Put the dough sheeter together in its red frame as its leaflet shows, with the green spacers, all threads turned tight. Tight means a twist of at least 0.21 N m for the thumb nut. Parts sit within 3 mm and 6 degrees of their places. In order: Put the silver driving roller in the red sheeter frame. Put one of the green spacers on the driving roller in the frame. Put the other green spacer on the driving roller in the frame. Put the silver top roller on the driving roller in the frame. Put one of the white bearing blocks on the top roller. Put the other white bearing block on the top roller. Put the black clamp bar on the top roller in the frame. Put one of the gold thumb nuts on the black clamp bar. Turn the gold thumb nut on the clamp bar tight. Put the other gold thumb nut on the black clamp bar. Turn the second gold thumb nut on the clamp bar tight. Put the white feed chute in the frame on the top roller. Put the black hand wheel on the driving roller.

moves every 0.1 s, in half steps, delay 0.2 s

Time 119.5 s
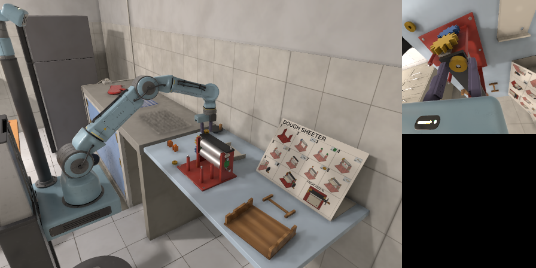C527 R516649550500600500585500553036e443580514

R483500507501384502500
R484500503499382502500
R483500499498384501500
R482500497498386501500
R485502492500388500500
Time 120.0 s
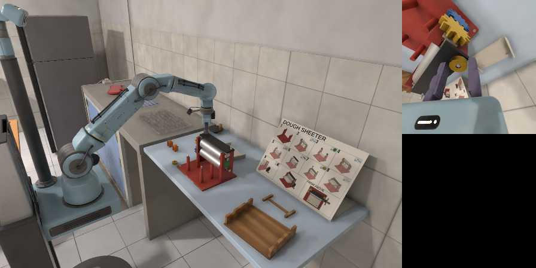C527 R511649552500600500481500598036e445577508

R488502489500388500500e510488464
R490500486498388501500e512490463
R492500486499390502500
R495500485499392502500
R499500482500394500500
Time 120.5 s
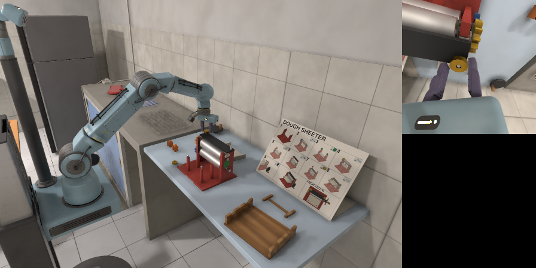C527 R508649549500600500409500542036e447575501

R501500483500394500500
R504502486499394502500
R509502487499396502500
R511500488501400502500
R512498490500398500500
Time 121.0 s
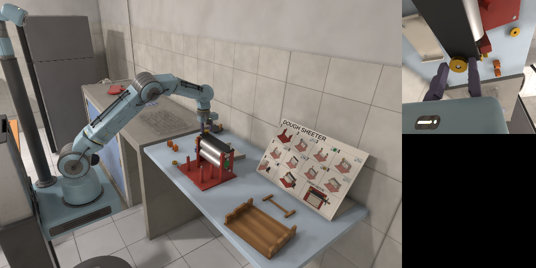C527 R508649545500600500415500447036e450574493

R513500494500400500500
R509502495499426502500
R505502496498468501500
R502500499500492500500
R500498500
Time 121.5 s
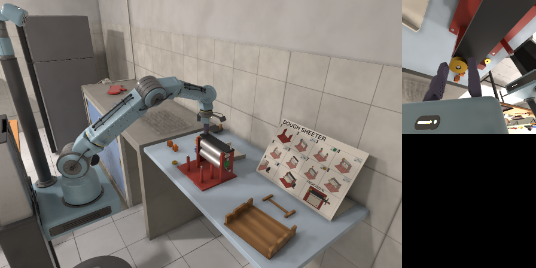C527 R511649543500600500480500402036e454577489

R500500500500500500464
R499500502500506500500
R498500507500516500500
R495498506500544500500
R493498506502576499500
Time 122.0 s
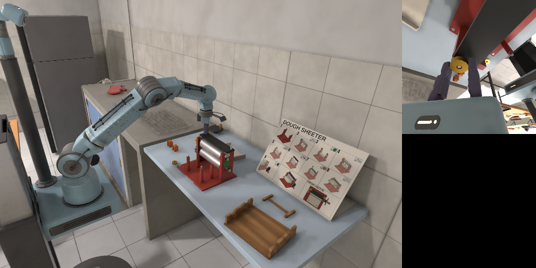C527 R511649544500600500479500402029e454577489

R492498507501594498500e487490512
R492498509499600498500e488492514
R493498511500602500500
R493498512502604499500
R495498512501606498500
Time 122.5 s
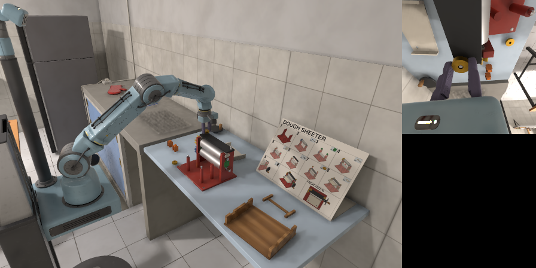C527 R509649545500600500417500444027e452576492

R498498513501604498500
R500498515501606498500
R504498513501608498500
R506498513501610498500
R508496512501612496500
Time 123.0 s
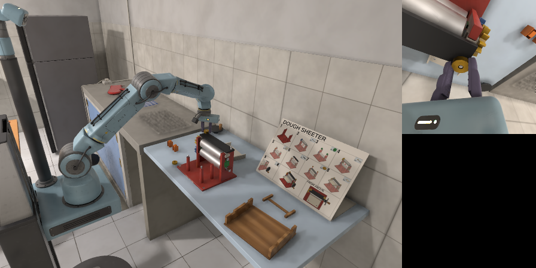C527 R509650549499600500408499538027e448575499

R509496510499610496500
R512496507499612498500
R512496505499610498500
R513496502499612498500
R513496500499610498500
